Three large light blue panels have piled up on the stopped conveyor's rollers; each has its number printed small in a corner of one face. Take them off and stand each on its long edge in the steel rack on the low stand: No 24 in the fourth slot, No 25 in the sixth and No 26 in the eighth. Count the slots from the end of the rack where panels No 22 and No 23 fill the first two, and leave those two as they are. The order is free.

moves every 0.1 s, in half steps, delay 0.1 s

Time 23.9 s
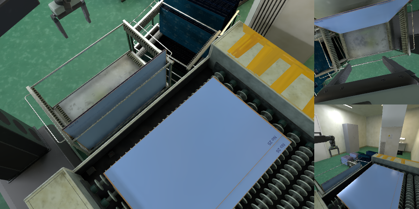C566 R407691426500600500427500432110e394624405

hold
R503500492497498500500
R510500478494496500500
R522498453490492501500
R533498426484486501500
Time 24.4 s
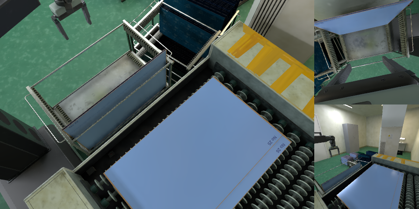C566 R409691422500600497428498430110e394624404

R544496411482482501500
R548494405479480500500
R551492399476480500500
R553488400476482500500
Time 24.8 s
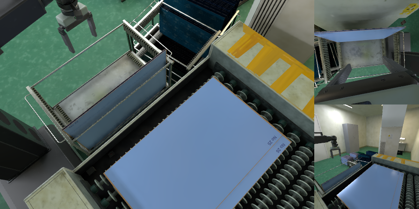C566 R419690403501599483438487422110e402624396

R556486401476482500500
R557484402477480502500
R558482404476480500500
R562480405476480500500
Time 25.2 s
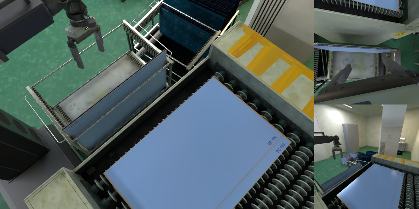C566 R431687381503595468450473417110e410624386

R564478407476480500500
R565476408476480500500
R565474408476480500500
R568472411477480499500
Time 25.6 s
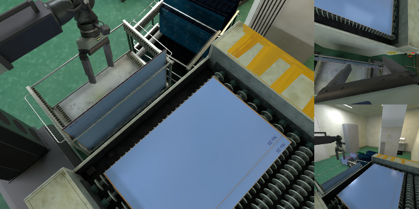C566 R445683361508588453463459417110e419624377

R569470413476480497500
R570468414475480499500
R572468418476480500500
R574466421477480499500
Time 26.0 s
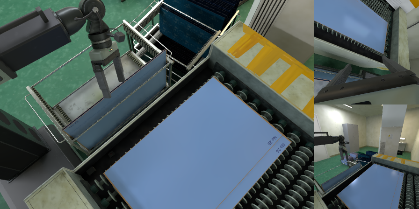C566 R460677342516579441476445420110e427624368

R576464423477480499500
R576462426476480500500
R577462427476480500500
R578460429477480499500
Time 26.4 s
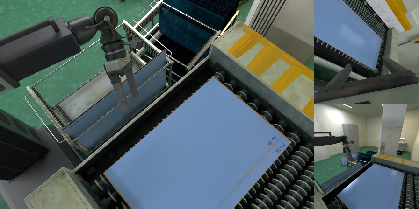C566 R476670325524569432488432428110e437624359

R578460431477478499500
R579460436477478499500
R579458439477480499500
R579458441477480499500
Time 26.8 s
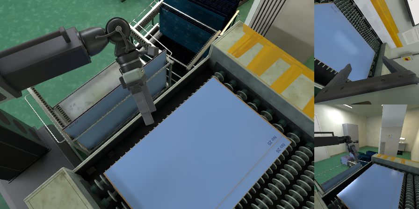C566 R493662310535557426498421438110e446624350

R583458443477478499500
R582458447477478499500
R580458451477480499500
R581456453477480499500
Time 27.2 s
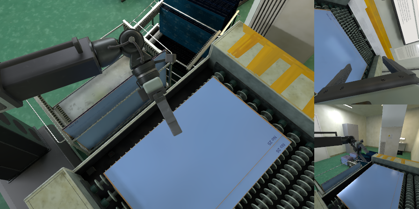C566 R510654298546545423507412453110e455624341

R581456456477478499500
R581458458477478499500
R580458463477478499500
R577460465477480499500
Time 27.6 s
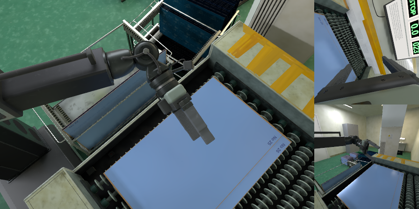C566 R528646288557533425513406469110e464624332

R562468473483484499500
R543478485489488499500
R523486493493492498500
R509492498
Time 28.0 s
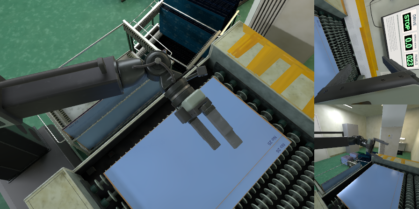C566 R539640283564524428516403482110e472624325

hold
hold
hold
R500502500
R500510500e500510500
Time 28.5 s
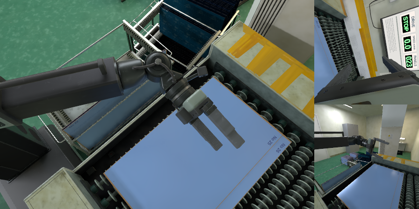C566 R540640283565524428516403482110e472624325

R500520500e500522500
R500530500e500532500
R500538500e500538500
R500546500e500542500
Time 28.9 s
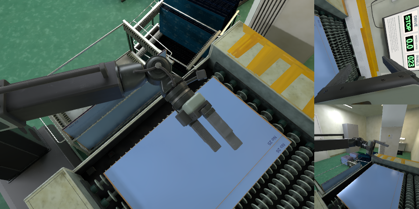C566 R540645283565523428516403482110e472628325

R500556500e501544499
R500556500e501544499
R500548500e500544500
R500548500e500542500
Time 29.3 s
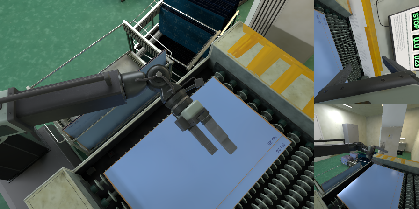C566 R540656283565525428517403481110e472638324

R500548500e500544500
R500550500e500544500
R500550500e500542500
R500548500e500542500
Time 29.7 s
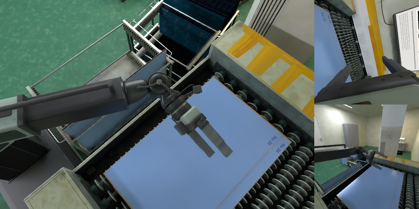C566 R540666283565525428517403481110e472648324

R500546500e500542500
R500546500e500544500
R500548500e500542500
R500548500e500544500
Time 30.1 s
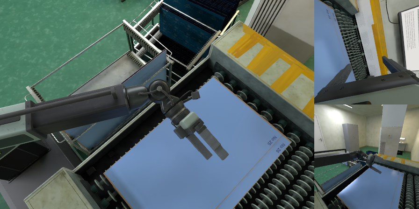C566 R540676283565525428516403481110e472658324

R500548500e500544500
R500548500e500544500
R499548501e500542500
R499546501e500544500
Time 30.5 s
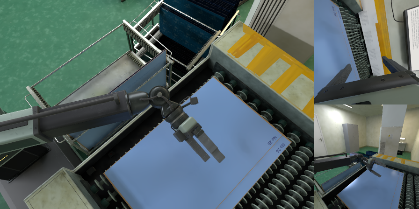C566 R540686283565525428517403481110e472668324

R500546500e500542500
R501544499e500544500
R500538500e500544500
R499526499e499532501
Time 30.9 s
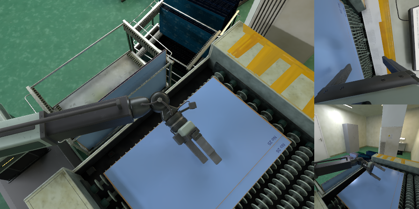C566 R540695283565524428516403482110e472678325

R500514500e500516500
hold
hold
hold
